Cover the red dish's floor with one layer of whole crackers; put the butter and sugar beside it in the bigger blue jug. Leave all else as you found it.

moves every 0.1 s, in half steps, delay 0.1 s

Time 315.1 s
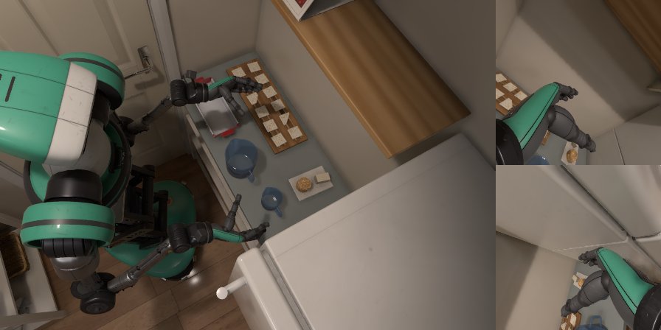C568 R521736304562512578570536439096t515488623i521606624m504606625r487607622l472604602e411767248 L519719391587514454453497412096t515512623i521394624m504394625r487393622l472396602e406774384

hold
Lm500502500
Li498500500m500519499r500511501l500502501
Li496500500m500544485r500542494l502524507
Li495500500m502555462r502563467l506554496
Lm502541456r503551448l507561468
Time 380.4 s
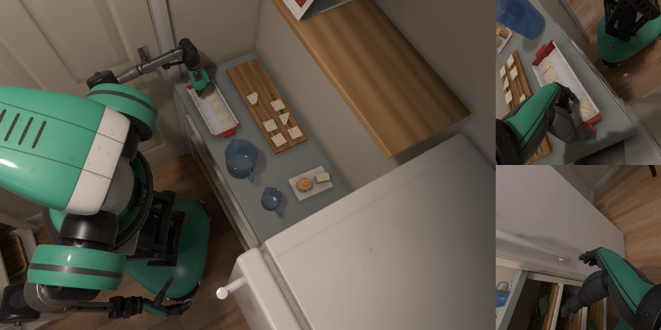C568 R461832249574512566559536428096t515488623i521606624m504606625r487607622l472604602e367750241 L468799456489591540454460579039t516490624i515417625m506456574r490460566l479461559e396745413

L581478457493504490500
L605490446490504486500
L611496445489504484500
L611500445487504485500
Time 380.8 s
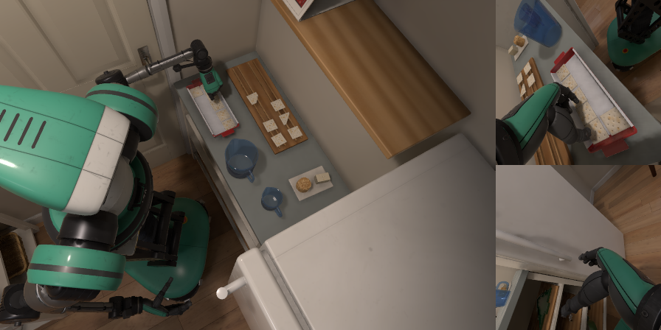C568 R461832249574512566559536428096t515488623i521606624m504606625r487607622l472604602e367750241 L484796448496594535453467582039t516490624i515417625m506456574r490460566l479461559e402747416

L610500443487504485500
L612500442489504484500
L612500442489504483500
L613500444489504483500
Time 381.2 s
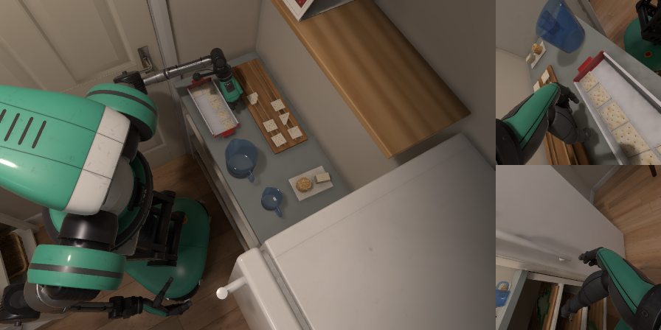C568 R461832249574512566559536428096t515488623i521606624m504606625r487607622l472604602e367750241 L506796437506596528453478585039t515490624i515417625m506456574r490460566l479461559e416750418

L613500444489504483500
L612500442489504483500
L612500442489504483500
L609502445489502483500
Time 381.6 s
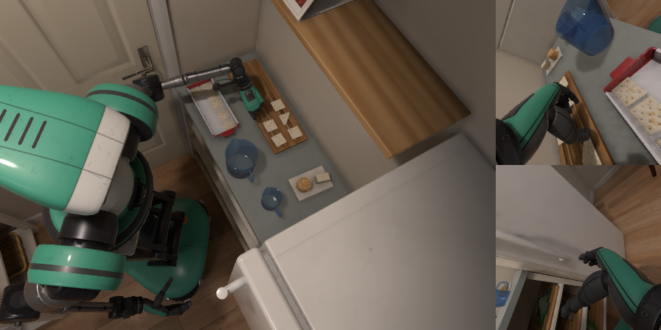C568 R461832249574512566559536428096t515488623i521606624m504606625r487607622l472604602e367750241 L529797425517596520454490588039t515490624i515417625m506456574r490460566l479461559e431753418

L601506447489502484500
L570522463493502490500
L539534478496502493500
L512528492
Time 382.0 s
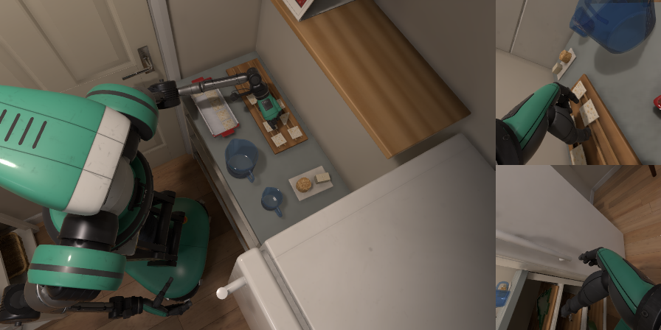C568 R461832249574512566559536428096t515488623i521606624m504606625r487607622l472604602e367750241 L546799416525596514454499589039t515490624i515417625m506456574r490460566l479461559e445754414

hold
L500500500
hold
hold
L500518500500498500500t499494500i500505500
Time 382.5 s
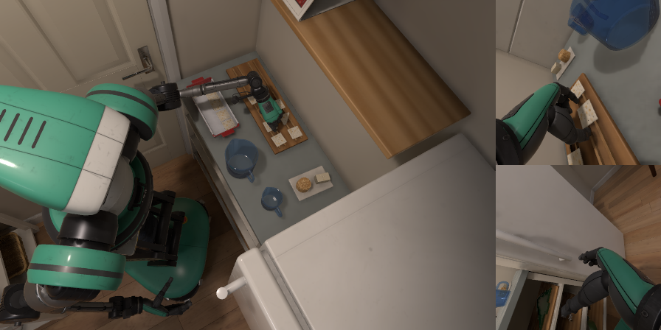C568 R461832249574512566559536428096t515488623i521606624m504606625r487607622l472604602e367750241 L547801416526596513455500589039t515490624i515417625m506456574r490460566l479461559e447755412

L498532499500496500500
L498528499i500505500
Lt500496500i500505500
Li500505500
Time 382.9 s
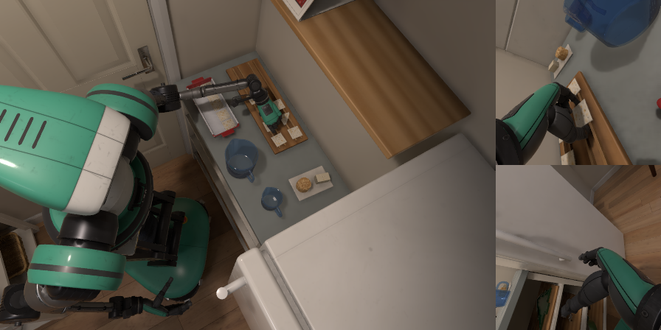C568 R461832249574512566559536428096t515488623i521606624m504606625r487607622l472604602e367750241 L547806415526596514453500588031t514485624i515421625m506456574r490460566l479461559e446756411

Lt501500500i501501500
Lt501499500i501502500m500500499r500500499l500500499
Lt501497500i501503500m500500498r500499498l500500498
L498498501t500497500m500500497
L498492501r500499498
L496474501
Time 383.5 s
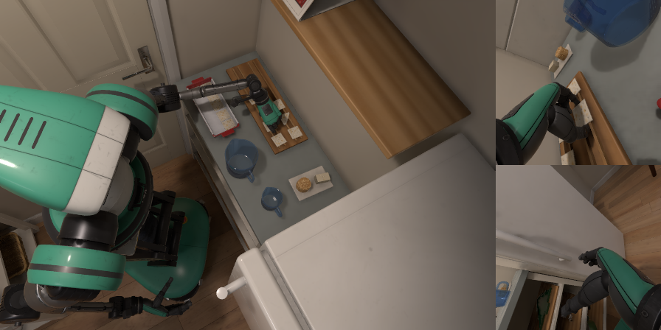C568 R461832249574512566559536428096t515488623i521606624m504606625r487607622l472604602e367750241 L547805415526596514453500588030t515484624i515422626m506456571r490459564l479461557e446756411

L487456506e488498508
L449456519502500501500
L408470533
L378484544503498503500
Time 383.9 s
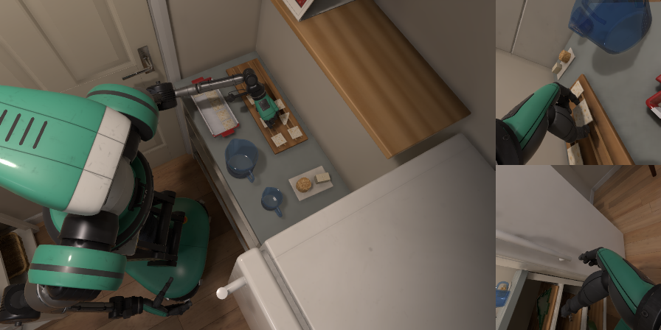C568 R461832249574512566559536428096t515488623i521606624m504606625r487607622l472604602e367750241 L541798418526595515453499588030t515484624i515422626m506456571r490459563l479461557e442756413

L368492549503498503500
L367498550503498503500
L367498550505498503500
L366498548506498505500
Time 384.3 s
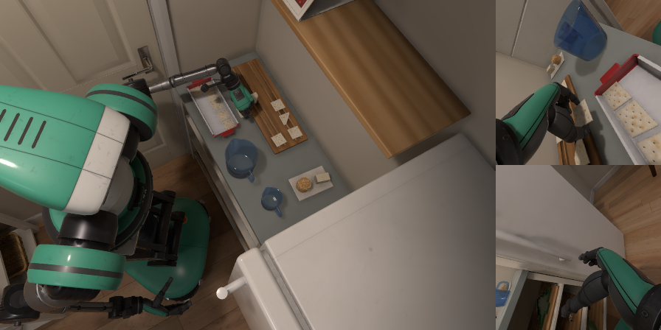C568 R461832249574512566559536428096t515488623i521606624m504606625r487607622l472604602e367750241 L512797428525595518452496587030t515484624i515422626m506456571r490459563l479461557e414755413

L366498548
L364500548504498505500
L368502549504498505500
L389518541
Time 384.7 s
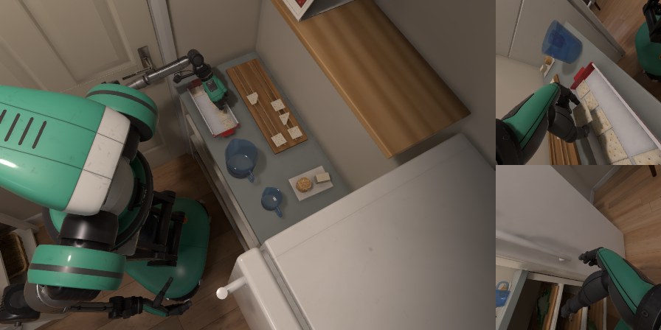C568 R461832249574512566559536428096t515488623i521606624m504606625r487607622l472604602e367750241 L485796438522595521451492587030t515484624i515422626m506456571r490459563l479461557e396752407

L417538531503500503500
L453552516
L481550508
L498532501
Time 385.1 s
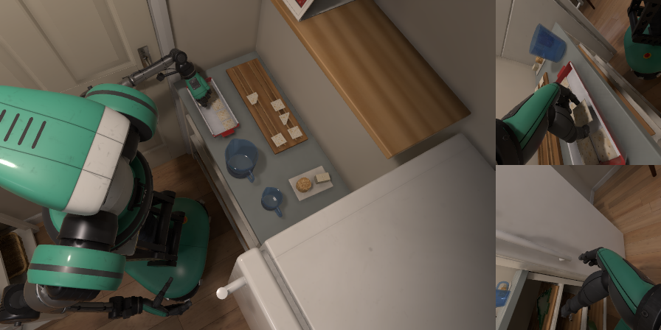C568 R461832249574512566559536428096t515488623i521606624m504606625r487607622l472604602e367750241 L474804442521595522451491586030t515484624i515422626m506456571r490459563l479461557e391751403

hold
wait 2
L500500500
hold
hold
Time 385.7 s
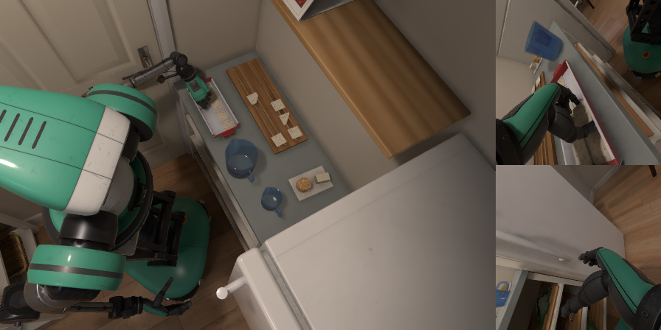C568 R461832249574512566559536428096t515488623i521606624m504606625r487607622l472604602e367750241 L474806442521595523451490586030t515484624i515422626m506456571r490459563l479461557e391752402

hold
L498502499500498500500t501499500i500502500
L498506499500496500500t500499500i500501500
Lt500501500i500499500
Lt500502500i500498500
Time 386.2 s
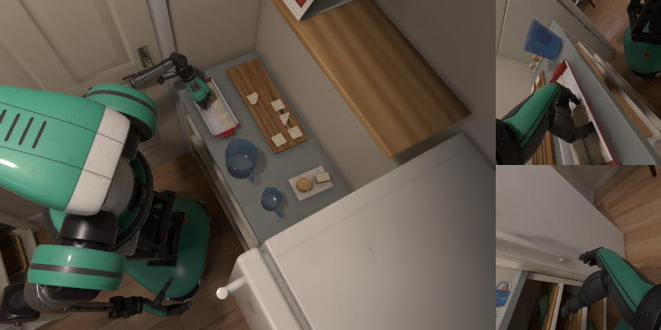C568 R461832249574512566559536428096t515488623i521606624m504606625r487607622l472604602e367750241 L474807442521595523449490586031t515485624i515422626m506456571r490459563l479461557e391752402

L499496502512500507500t500503500i500497500
L497492505520500513500t500503500i500496500
L495494512520500513500t500503500i501495500
L492496517512500507500i500497500
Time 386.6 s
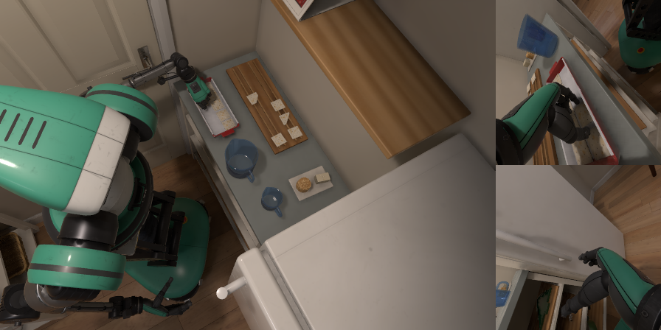C568 R461832249574512566559536428096t515488623i521606624m504606625r487607622l472604602e367750241 L473806443516594531450480584036t515488624i515419626m506456571r490459563l479461557e390751402

L491500517
L490500515
L494494508
L501486502i501501500
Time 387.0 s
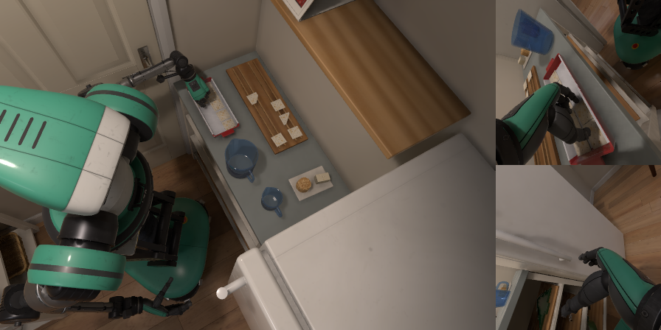C568 R461832249574512566559536428096t515488623i521606624m504606625r487607622l472604602e367750241 L471806446514593534450477584038t515489624i515416625m506456571r490459563l479461557e389750403

L508468498e503500503
L518454497m500500502r500500501l500500501
L555458496496500499500r500500502l500500502
L599472496493502496500i499500500m500500503
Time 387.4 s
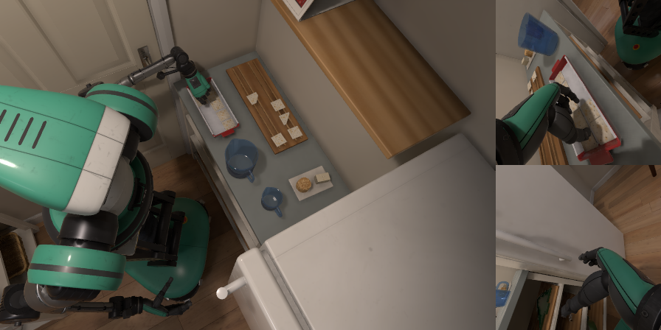C568 R461832249574511566559536428096t515488623i521606624m504606625r487607622l472604602e367750241 L476798446514593534450477584038t515490624i516417625m506456572r490459564l478461558e392749405

L628486496490502495500
L638494495490502495500r500501501
L640498492490502495500
L639498490490502493500
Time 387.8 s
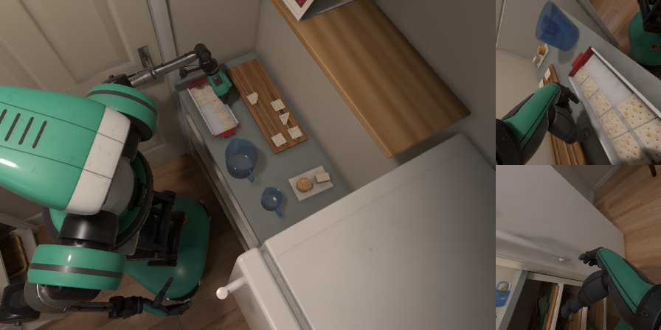C568 R461832249574512566559536428096t515488623i521606624m504606625r487607622l472604602e367750241 L502797445517595527451485586038t515490624i515417625m506456574r490460566l478461559e411751417

L637498491491500492500
L638498493491500492500
L640500492491502492500
L640500492490502493500
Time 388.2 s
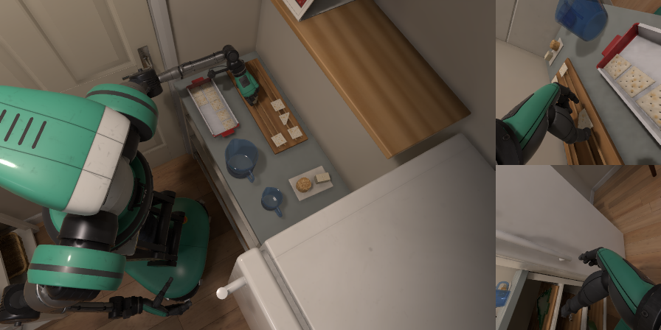C568 R461832249574512566559536428096t515488623i521606624m504606625r487607622l472604602e367750241 L526797443521595521451491587038t515490624i515417625m506456574r490460566l478461559e429750421

L638502493490502493500
L627504492491502492500
L591520492
L552534493499500496500
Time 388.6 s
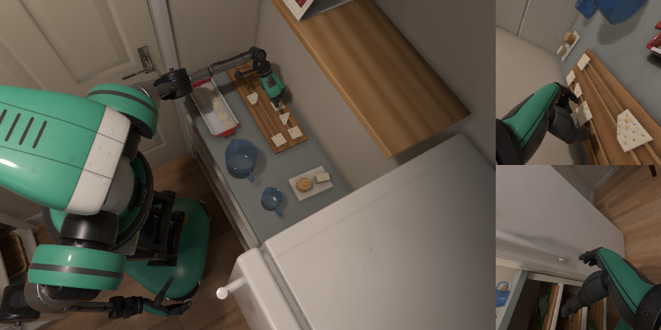C568 R461832249574512566559536428096t515488623i521606624m504606625r487607622l472604602e367750241 L552797442524596514452499588038t515490624i515417625m506456574r490460566l478461559e457744419

L520530496499500498500
hold
hold
hold
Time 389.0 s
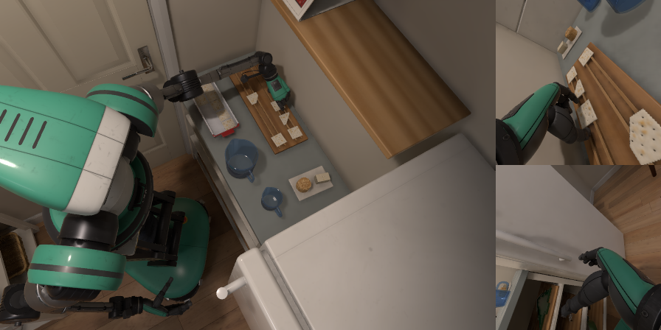C568 R461832249574512566559536428096t515488623i521606624m504606625r487607622l472604602e367750241 L556802442525596514452500588038t515490624i515417625m506456574r490460566l478461559e466742415

hold
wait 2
L500516500t500495500i500505500
L499528498
L499524498t500495500i500505500
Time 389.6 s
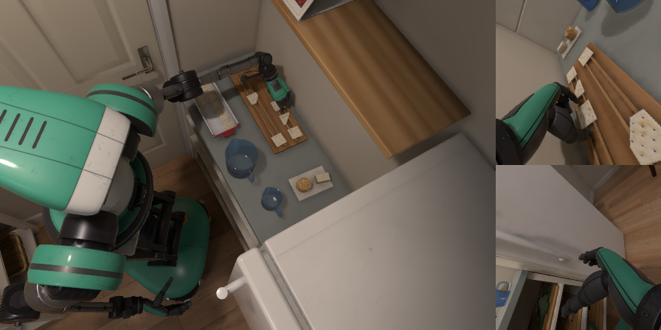C568 R461832249574512566559536428096t515488623i521606624m504606625r487607622l472604602e367750241 L556802442526596514452500588037t515489624i515418625m506456574r490460566l478461559e466742415

Lt500496500i500505500
L500502500i500505500
Lt500499500i500502500
Li500502500m500500498r500500498l501500499
Lt501497500i501503500l501500498
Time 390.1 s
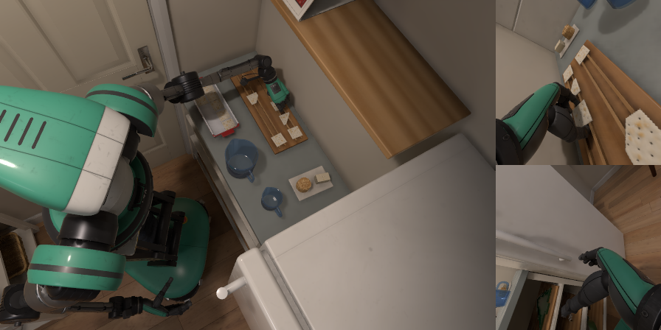C568 R461832249574512566559536428096t515488623i521606624m504606625r487607622l472604602e367750241 L556805441526596514452500588031t515485624i515423626m506456573r490460565l479461559e467742414

L500498500m500500497r500499498
L501490502r500499498
L496472501
L487456500
L450458494e425530520
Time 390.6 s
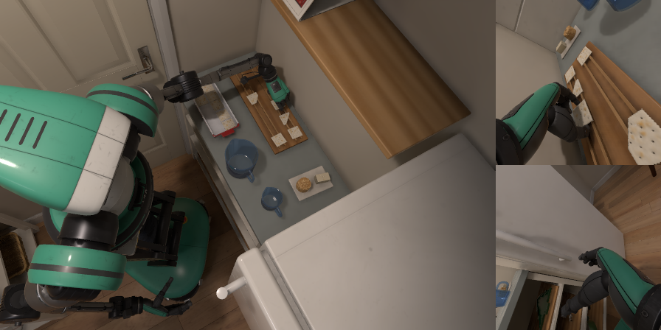C568 R461832249574512566559536428096t515488623i521606624m504606625r487607622l472604602e367750241 L555801441526596514452500588030t515485624i515423626m506456571r490459563l479461557e464743416

L412470490502500501500e387542521
L378484488505500503500e359544518
L364492486
L358498485503500503500
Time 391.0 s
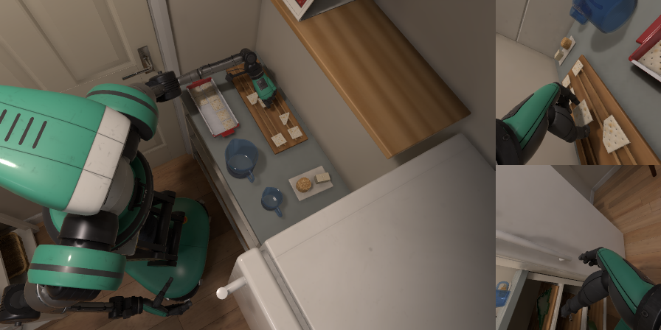C568 R461832249574512566559536428096t515488623i521606624m504606625r487607622l472604602e367750241 L538797439525595517452497587030t515485624i515423626m506456571r490459563l479461557e446749419

L358498485503500503500
L358500485503500503500
L356500484504500505500
L356500486504500505500
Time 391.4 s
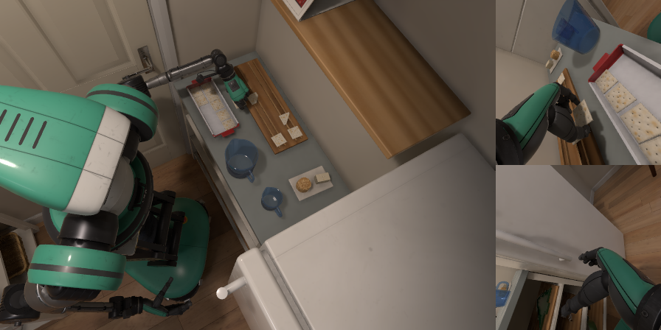C568 R461832249574512566559536428096t515488623i521606624m504606625r487607622l472604602e367750241 L510796436524595519452495587030t515485624i515423626m506456571r490459563l479461557e418753416

L358500485504500505500
L380516487
L405536490503500503500
L444550495
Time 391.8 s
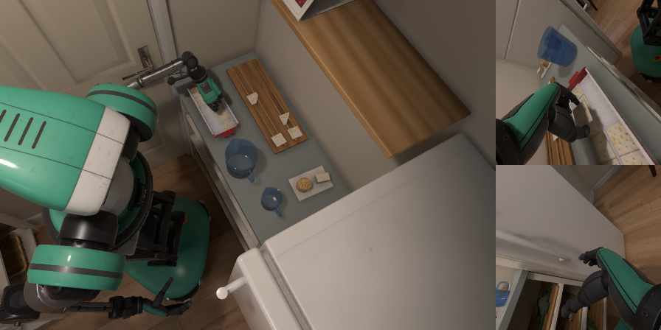C568 R461832249574512566559536428096t515488623i521606624m504606625r487607622l472604602e367750241 L484798433522595522452492587030t515485624i515423626m506456571r490459563l479461557e395752405

L477554499
L498538499
hold
hold
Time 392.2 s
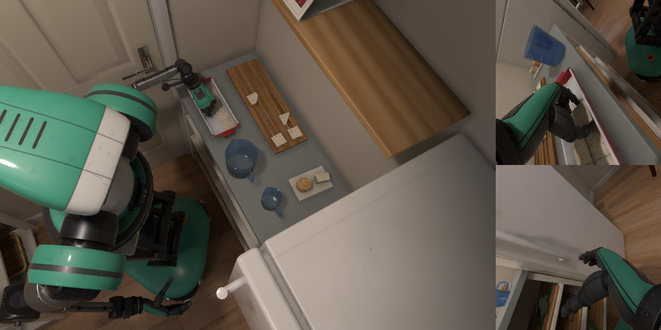C568 R461832249574512566559536428096t515488623i521606624m504606625r487607622l472604602e367750241 L479806433522595522452490587030t516485624i515423626m506456571r490459563l479461557e391753400

hold
hold
hold
L498504499t500497500l500499499
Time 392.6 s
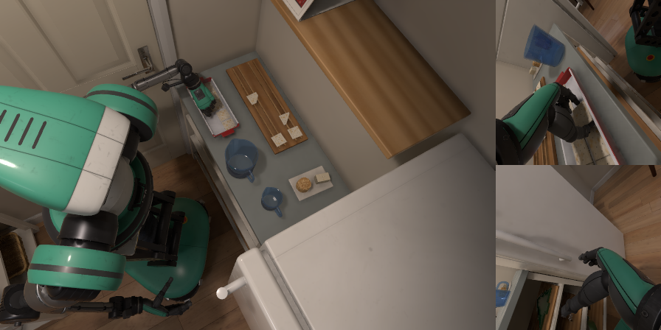C568 R461832249574512566559536428096t515488623i521606624m504606625r487607622l472604602e367750241 L479806433522595522452490587030t516485624i515423626m506456571r490459563l479461557e391753400

L496506499t500499500i500501500l500500499
Lt500501500i500499500l500500501
Ll500501501
L498500507t500502500i500498500
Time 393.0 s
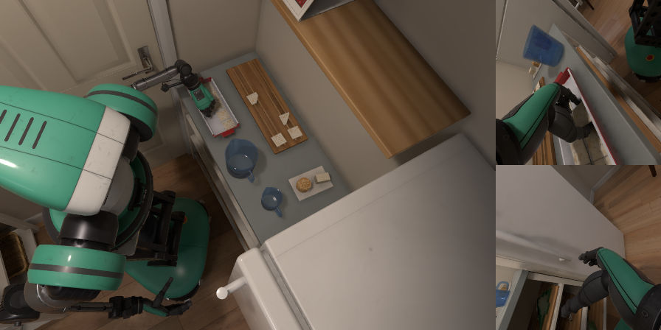C568 R461832249574512566559536428096t515488623i521606624m504606625r487607622l472604602e367750241 L478807433522595522452490587032t515486625i515422626m506456571r490459563l479461557e391753400

L498500513t500503500i500497500
L494500516t500505500i500495500
L494498514t500503500i500495500m500500502r500500502l500500501
L496494507i500496500
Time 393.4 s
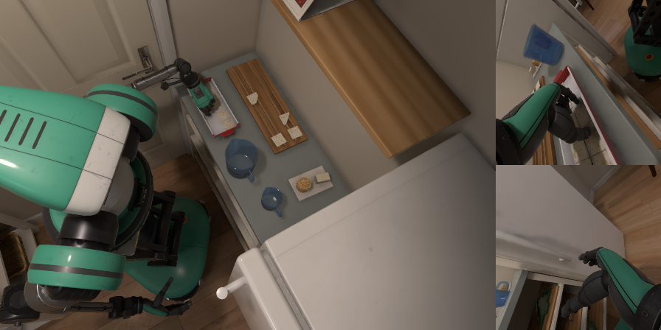C568 R461832249574512566559536428096t515488623i521606624m504606625r487607622l472604602e367750241 L477807435521595522452490587039t515490625i515417626m506456571r490459563l478461558e391753400

L501484502m500500503r500500502l500500501
L503470497i500501500l501500501
L510458497r500501501
L538456489
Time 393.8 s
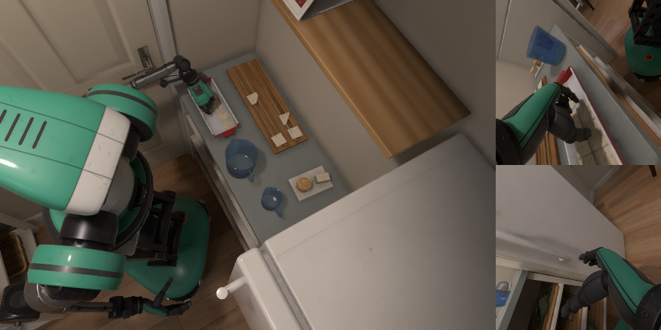C568 R461832249574512566559536428096t515488623i521606624m504606625r487607622l472604602e367750241 L478803435522595522452490587039t515490625i515415626m506456574r490459565l479461559e391752401

L573460481498502499500
L604476471496502499500
L618490468496502499500
L623498466
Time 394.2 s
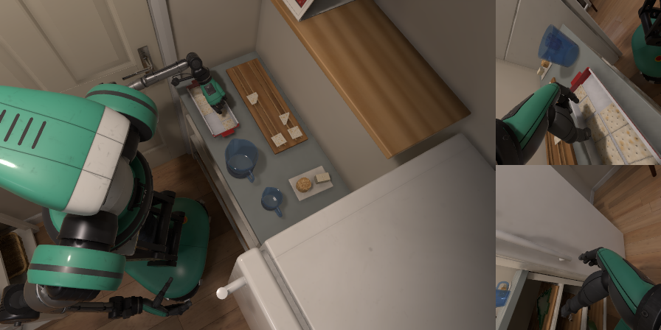C568 R461832249574512566559536428096t515488623i521606624m504606625r487607622l472604602e367750241 L496797430522595520453492588039t515490625i515416626m506456574r490460566l479461559e402753409

L623500466497502497500
L623500464e600512521
L623500464497500497500
L623498464497500497500
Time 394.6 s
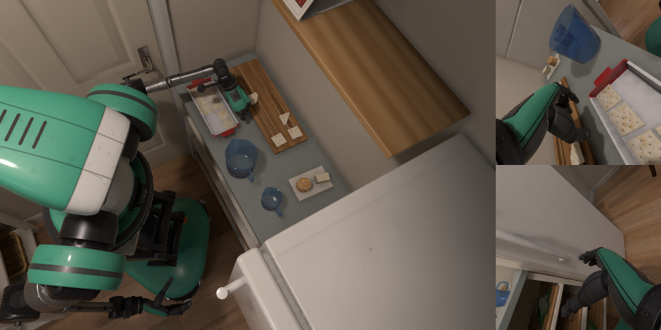C568 R461832249574512566559536428096t515488623i521606624m504606625r487607622l472604602e367750241 L517797424523596519453494588039t515490625i515416626m506456574r490460566l479461559e417755414

L623500464497502497500
L623500464497502497500
L625500463496502495500
L625498463496502495500
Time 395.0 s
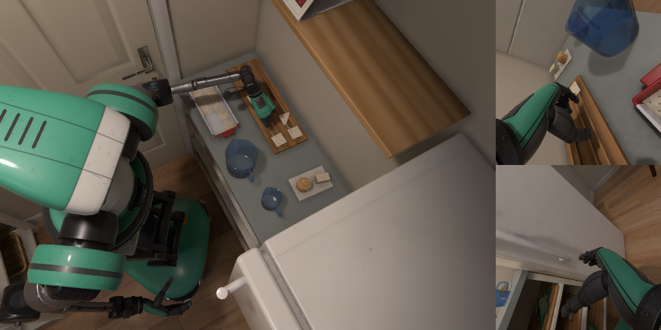C568 R461832249574512566559536428096t515488623i521606624m504606625r487607622l472604602e367750241 L545797417524596516454497589039t515490625i515416626m506456574r490460566l479461559e445754415

L623500464497502497500
L618502463497502497500
L609508466497502497500
L576522474
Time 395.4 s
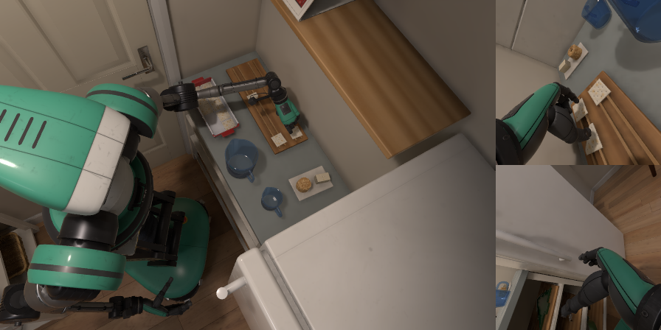C568 R461832249574512566559536428096t515488623i521606624m504606625r487607622l472604602e367750241 L566797411525596514455499589039t515490625i515416626m506456574r490460566l479461559e463750409

L539532484
L512528492
hold
hold
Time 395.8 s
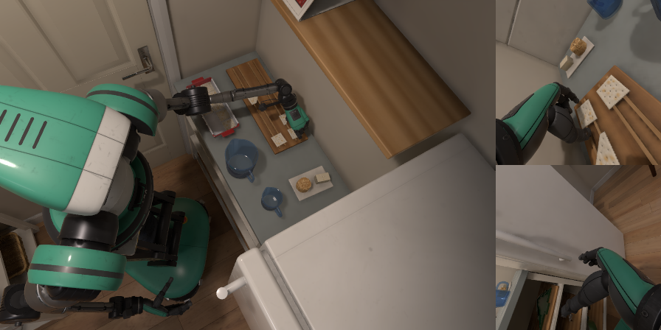C568 R461832249574512566559536428096t515488623i521606624m504606625r487607622l472604602e367750241 L574802409526596513455500589039t515490625i515416626m506456574r490460566l479461559e474746403

hold
hold
L499516498500498500500t500496500i500504500
L499530498500496500500
